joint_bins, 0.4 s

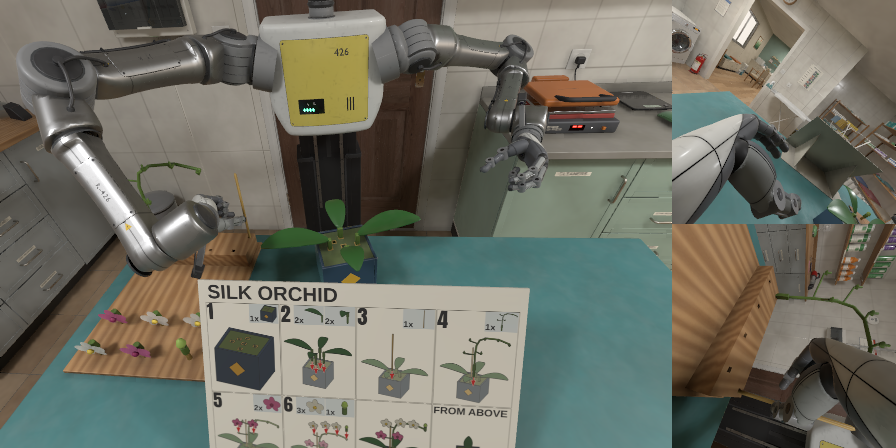R joints 87 59 -118 92 -43 102 -38, 388 -247 124, -64 52 -56, -63 -77 1, 10, tips 16 32 134, 17 69 136, 7 47 80, -11 43 71. L joints -44 71 13 141 55 -1 86, 423 352 200, 34 -90 -26, -93 -36 0, 61, tips 12 -12 134, 25 -90 135, 6 -89 135, -11 -44 71. Torso joints 772. Base. Camera 1025 -40 593, -78 4 -63, 8 100 -5

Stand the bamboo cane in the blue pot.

124 125 129 132 126 119 132 24 128 128 128 128 128 128 128 128 128 128 128 128 128 128 128 128 128 128 128 151 128 128 128 128 128 128 128 128 128 128 128 128 128 128 128 128
